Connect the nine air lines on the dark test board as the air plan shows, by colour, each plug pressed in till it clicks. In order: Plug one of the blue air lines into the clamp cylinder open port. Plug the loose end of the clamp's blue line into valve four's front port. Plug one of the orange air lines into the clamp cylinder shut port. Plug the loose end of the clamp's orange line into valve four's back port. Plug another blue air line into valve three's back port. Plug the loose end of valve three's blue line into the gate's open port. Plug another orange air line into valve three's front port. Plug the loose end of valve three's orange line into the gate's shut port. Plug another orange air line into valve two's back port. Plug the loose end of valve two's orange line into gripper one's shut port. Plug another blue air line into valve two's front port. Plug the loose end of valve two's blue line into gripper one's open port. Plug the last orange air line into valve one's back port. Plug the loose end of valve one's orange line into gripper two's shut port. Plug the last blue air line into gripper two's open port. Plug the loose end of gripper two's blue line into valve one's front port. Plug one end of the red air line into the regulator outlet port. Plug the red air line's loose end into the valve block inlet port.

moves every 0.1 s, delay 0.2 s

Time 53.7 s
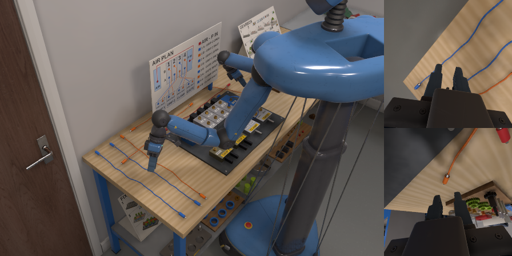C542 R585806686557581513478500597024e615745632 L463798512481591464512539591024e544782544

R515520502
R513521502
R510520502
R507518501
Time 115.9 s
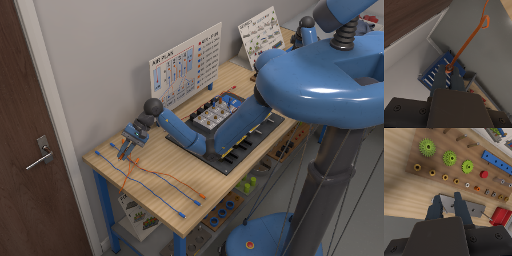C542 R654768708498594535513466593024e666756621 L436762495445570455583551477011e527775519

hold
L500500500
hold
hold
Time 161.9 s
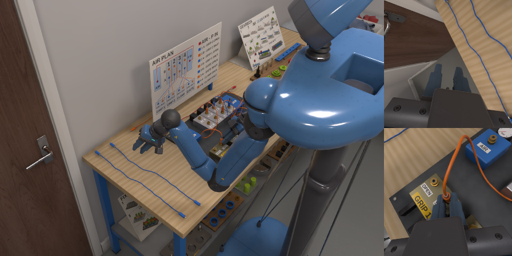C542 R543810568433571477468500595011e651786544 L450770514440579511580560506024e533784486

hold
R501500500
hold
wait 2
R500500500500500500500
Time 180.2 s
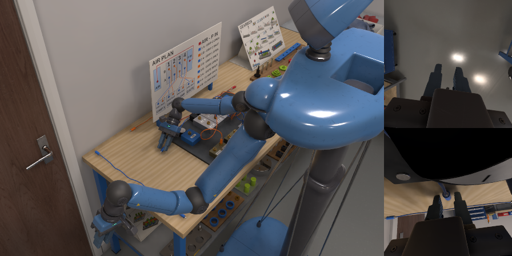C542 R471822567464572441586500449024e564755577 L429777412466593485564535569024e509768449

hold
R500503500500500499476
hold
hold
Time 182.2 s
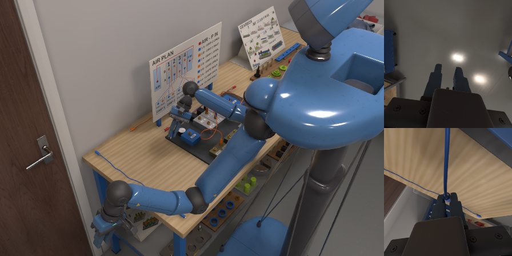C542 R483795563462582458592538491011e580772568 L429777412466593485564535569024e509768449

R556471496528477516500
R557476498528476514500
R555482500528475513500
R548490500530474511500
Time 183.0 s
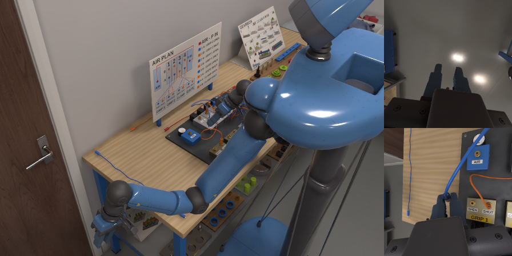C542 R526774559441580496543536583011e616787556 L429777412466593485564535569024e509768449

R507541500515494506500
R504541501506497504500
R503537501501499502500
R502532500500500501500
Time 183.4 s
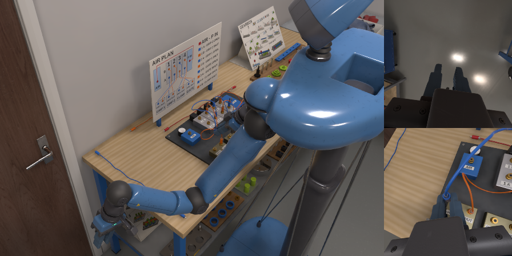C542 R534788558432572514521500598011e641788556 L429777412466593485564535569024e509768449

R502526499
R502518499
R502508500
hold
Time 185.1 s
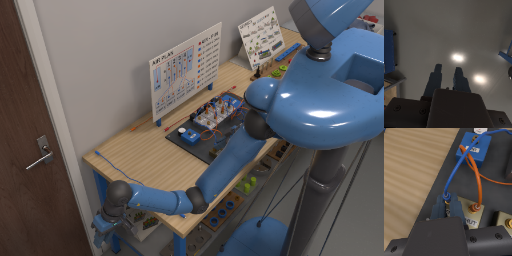C542 R535808558429570513519500598011e654786557 L429777412466593485564535569024e509768449

R500507500
R500511500
R500514500
R500516500
R500514500
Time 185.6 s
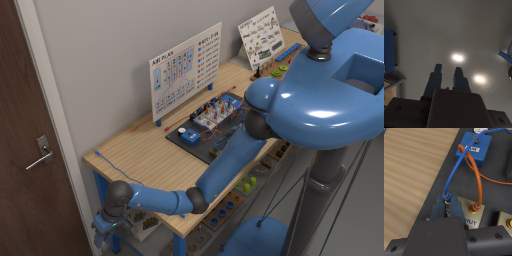C542 R535809558429569514519500598011e655785557 L430777412466593485564535569024e509768449

hold
R500508500
R500504500
R500501500
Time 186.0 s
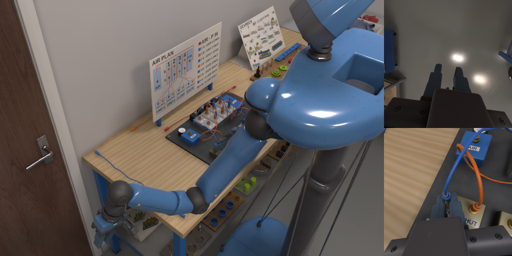C542 R535810558428568514519500598011e655785557 L430777412466593485564535569024e509768449

R500499500
hold
R500498500
hold
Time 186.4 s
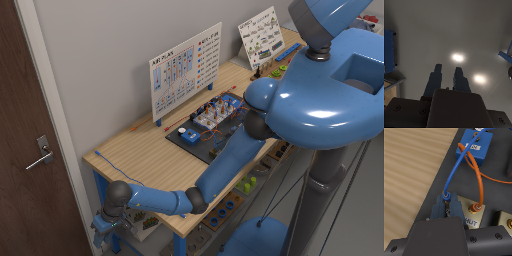C542 R535810558430570513519500598011e654786557 L429777412466593485564535569024e509768449

hold
R500498499500500500513
hold
hold
hold
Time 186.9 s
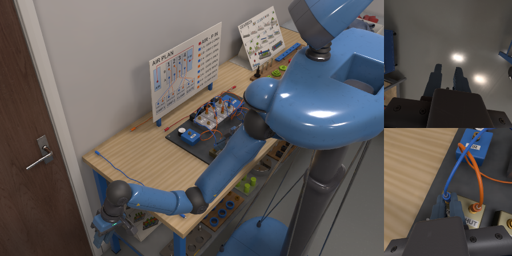C542 R535810558431571513519500598011e654786557 L429777412466593485564535569024e509768449

hold
R501501500
R503494500
R506481500
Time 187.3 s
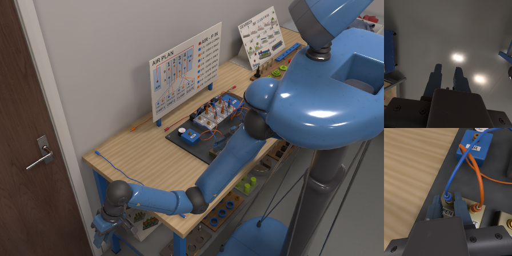C542 R535809558430571513519500598024e654786557 L429777412466593485564535569024e509768449

R508468499
R508457498500500499500
R504451501500500496500
R495449505500500492500
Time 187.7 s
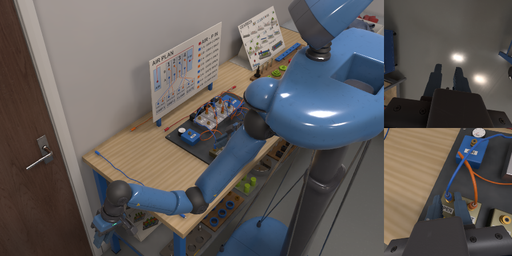C542 R537803558430571513519500598024e654786557 L429777412466593485564535569024e509768449

R485452516499502492500
R478459532499503494500
R479471547500506496500
R486481557502510497500
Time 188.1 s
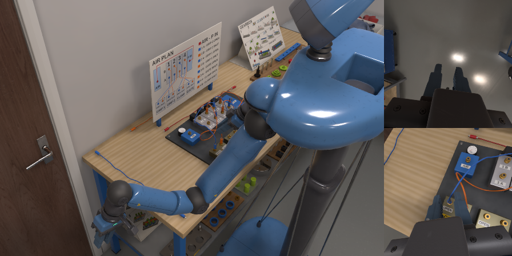C542 R537782559435575513519499598024e632789555 L430777412466593485564535569024e509768449

R494489563504514497500
R500495565504517496500
R503499562503519496500
R503502558502519496500
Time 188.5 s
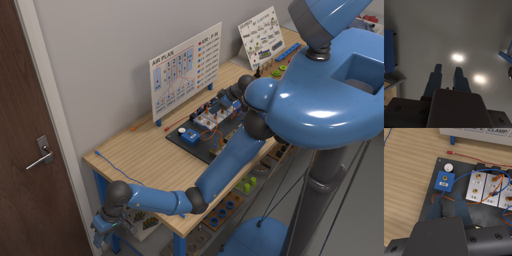C542 R530771584443579523533496594024e612786559 L429777412466593485564535569024e509768449

R503504552501518497500
R502504547500517499500
R501503540499515501500
R500502534498513501500
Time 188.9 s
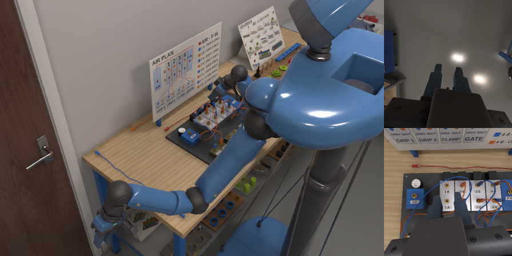C542 R531771610456581538557492582024e605784566 L429777412466593485564535569024e509768449

R498501528497511502500
R497501523498509502500
R498501515499506501500
R499500506499503501500
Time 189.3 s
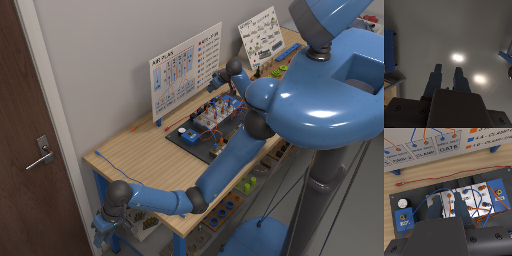C542 R531772625463582543572496569024e601782572 L429777412466593485564535569024e509768449

hold
hold
B500500499
B502498492
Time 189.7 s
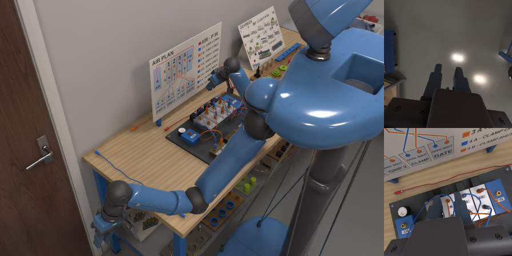C542 R530772629464582544576498565024e599781574 L429777412466593485564535569024e509768449

B506494480
B510489465
B513485452
B516482442
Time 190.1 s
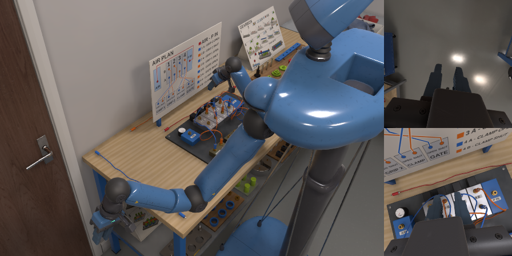C542 R534772632466582546578497563024e601781576 L427778418466593486566534567024e507768454

B518479435
B518478430
B518478428
B518479430
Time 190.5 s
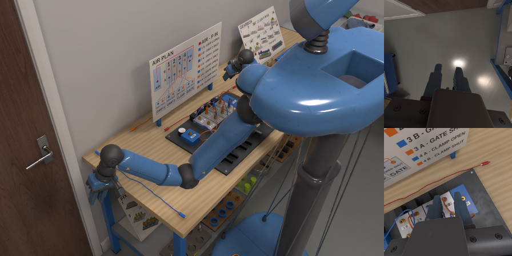C542 R558772654474582551587498549024e615781587 L415777462464593492576534555024e501768482

B517480435
B515482444
B513486454
B509490467
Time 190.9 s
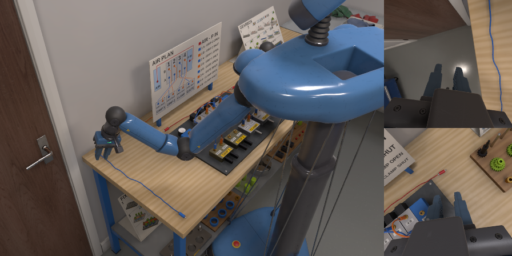C542 R592772674485582555595498530024e633781596 L412777516463593499586535537024e500768518

B505495481
hold
hold
hold
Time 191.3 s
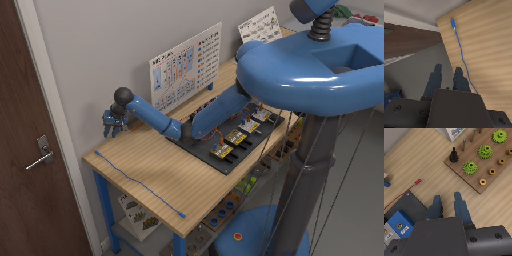C542 R611773682491582556598498519024e643781599 L416777544463593503589535528024e502768536

hold
hold
hold
hold
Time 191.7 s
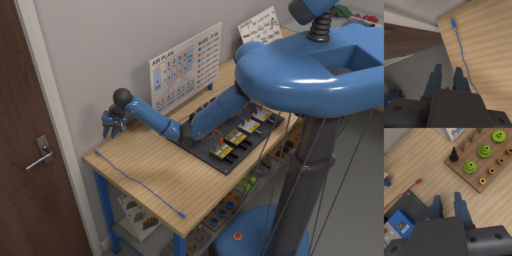C542 R610772681491582556598498519024e643781599 L415777543463593503590534528024e502768536

hold
hold
L504506512502507497500
L509512527504515494500
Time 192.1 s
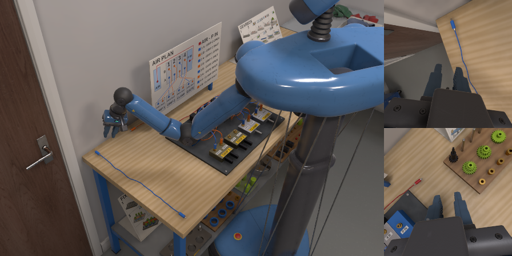C542 R610772681491582556598498519024e643781599 L415777543463593503590535528024e502768536

L514519537505522493500
L517525543505526492500
L518529547505528491500
L518530551505529490500
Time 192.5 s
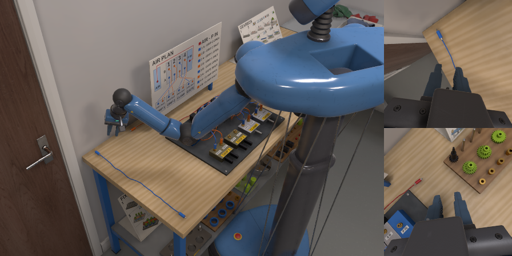C542 R610772681491582556598498519024e643781599 L419782553472595514596527511024e503769537

L516527554503528491500
L514521555501526492500
L511514553500523493500
L508509550499520494500
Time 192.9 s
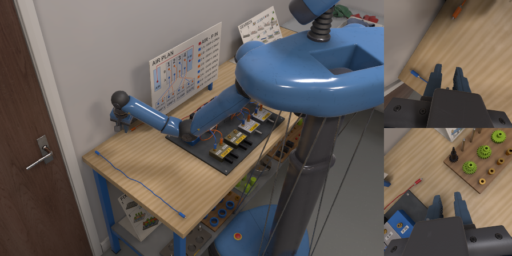C542 R610772681491582556598498519024e643781599 L426795575495596527595514470024e502768543

L507506545498517496500
L507505539498514497500
L506509531498511498500
L505512523498507499500
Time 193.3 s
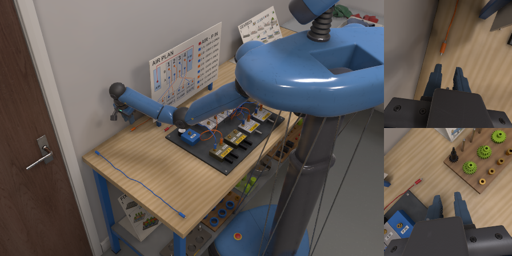C542 R610772681491582556598498519024e643781599 L431800597512596524581504442024e497759555

L505515515498504499500
L503515507499502500500
L501509502
hold
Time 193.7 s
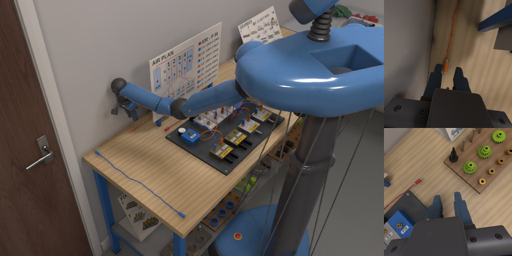C542 R610772681491582556598498519024e643781599 L433806608518597519573500432024e495754562

L500499500
hold
hold
hold
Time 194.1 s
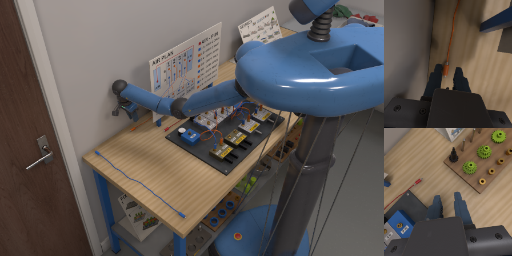C542 R610772681491582556598498519024e643781599 L434808609518597519573500432024e495754563

L498509498500499500500
L497519496500498499500
L497523495
L497524496
L498523498
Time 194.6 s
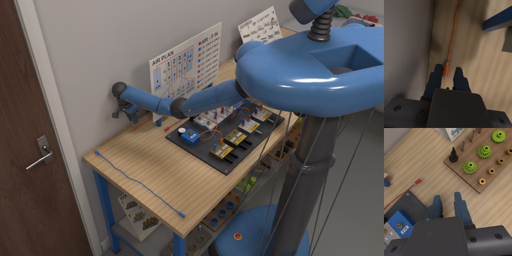C542 R610772681491582556598498519024e643781599 L433811608518597519574500432024e494753562

L499519499
L500513500
L500509500
hold
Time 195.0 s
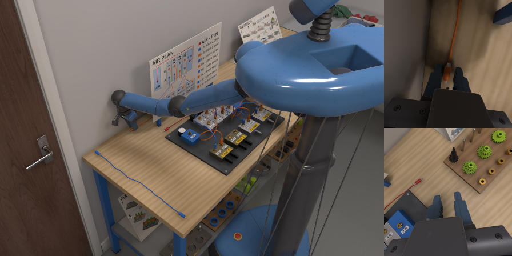C542 R610772681491582556598498519024e643781599 L432822607518596519574499433024e492751562

hold
hold
L500502500500499500476
hold
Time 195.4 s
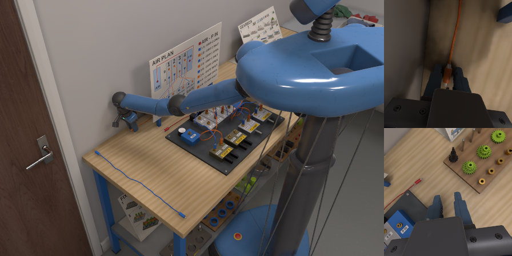C542 R611772681491582556598498519024e643781599 L432824607518597519574500433025e492750563

L500502500500500500500
hold
hold
L501502499
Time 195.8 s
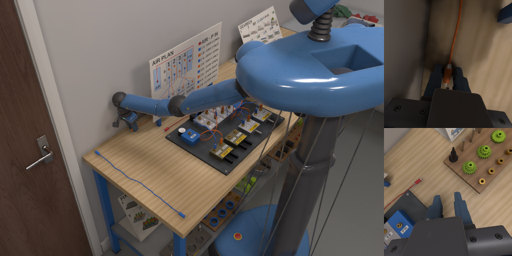C542 R610772681491582556598498519024e643781599 L432824607517597519575500434018e492750562

hold
hold
L500490497
L499477492
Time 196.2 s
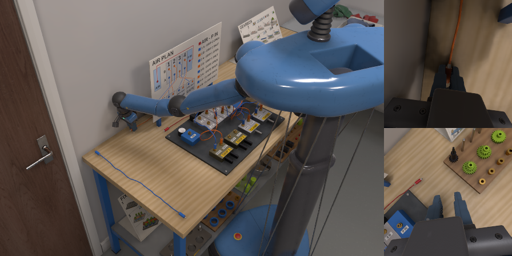C542 R610772681491582556598498519024e643781599 L432824607517597520575500433011e492751562

L496469481501499500500
L496472468502498500500
L494485455503497500500
L492502446503496500500
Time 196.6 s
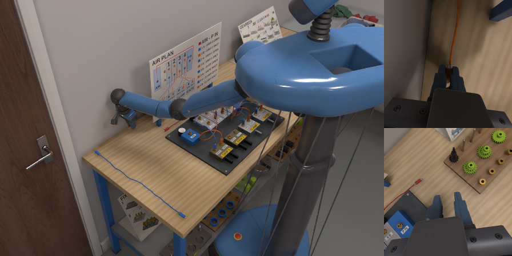C542 R610772682491582556598498519024e643781599 L431816603517597520575500434011e494755559

L490513446502496501500
L489515451500496502500
L483504460498495502500
L478494469496495500500
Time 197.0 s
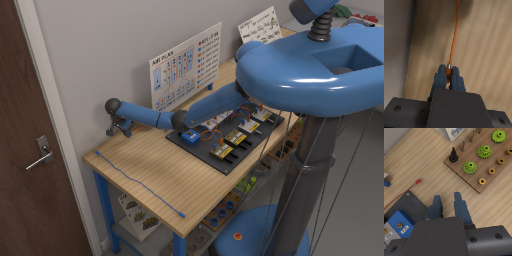C542 R610772681491582556598498519024e643781599 L427815582515596525578504438011e496761547

L480497474496496498500
L486508477498497498500
L493516483
L497518490500499499500
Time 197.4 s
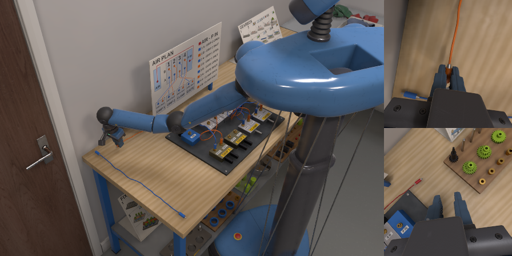C542 R610772681491582556598498519024e643781599 L419815567514597522582501443011e490756542

L499515496
L500510499
L501505500
hold
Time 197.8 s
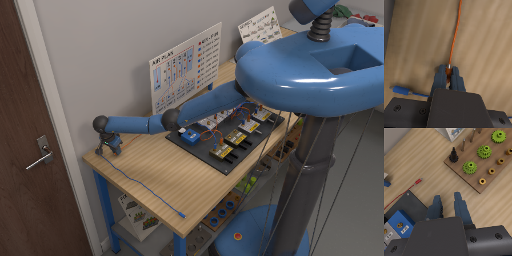C542 R610772681491582556598498519024e643781599 L417823562515596522584499445011e486751540

hold
hold
L500501500500500500513
hold
hold
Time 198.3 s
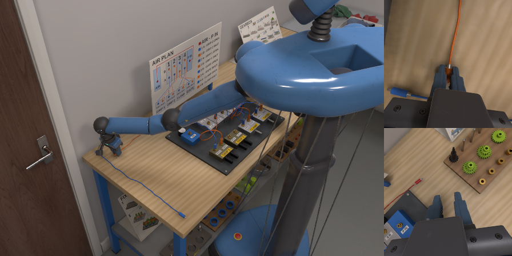C542 R610772681491582556598498519024e643781599 L417824562515596522584500445011e486751540

hold
hold
hold
L499499501
L499487501
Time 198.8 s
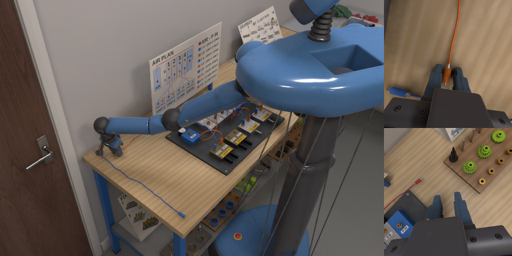C542 R610772681491582556598498519024e643781599 L417824562515596522584500445024e486751540

L498474501499501501500
L496472501496502505500
L496478503491503509500
L497488507481501514500
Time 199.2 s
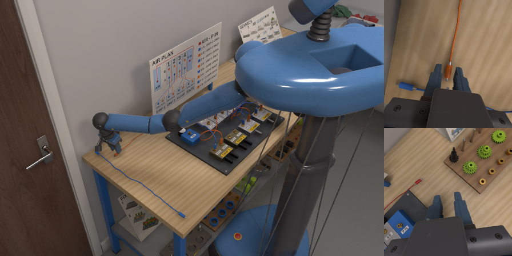C542 R610772681491582556598498519024e643781599 L416817562513597520583501444024e487753540

L498496510471499517500
L503495510468498517500
L508489509470499517500
L511487506473499516500
